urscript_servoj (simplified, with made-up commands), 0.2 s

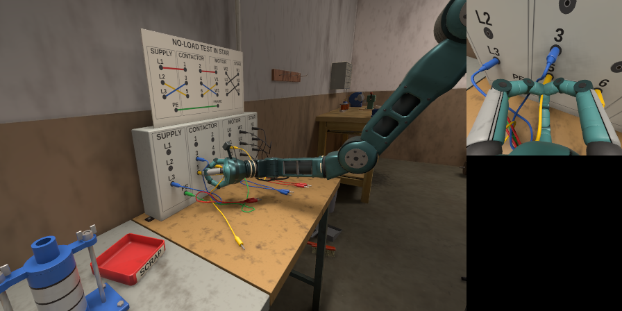R joints -1 23 57 103 -52 9, 705 128 108, 95 25 -21, 16 -92 -36, 0, tips 0 -7 135, 5 3 136, -6 3 136. Torso joints 634. Base. Camera 194 667 381, 56 -79 -27, -82 -57 -4
servoj([-0.0160, 0.4062, 0.9969, 1.7939, -0.9070, 0.1603])
rq_move(255)
set_thumb([0.000, -0.007, 0.135])
set_index([0.005, 0.003, 0.136])
set_middle([-0.006, 0.003, 0.136])
set_torso([0.634])
set_base([0.000, 0.000, 0.0000])

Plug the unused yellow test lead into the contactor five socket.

servoj([-0.0193, 0.3720, 1.0567, 1.7743, -0.8994, 0.1922])
set_thumb([0.000, -0.003, 0.130])
set_index([-0.003, -0.002, 0.126])
set_middle([0.003, -0.002, 0.126])
set_base([0.000, 0.000, -0.0003])
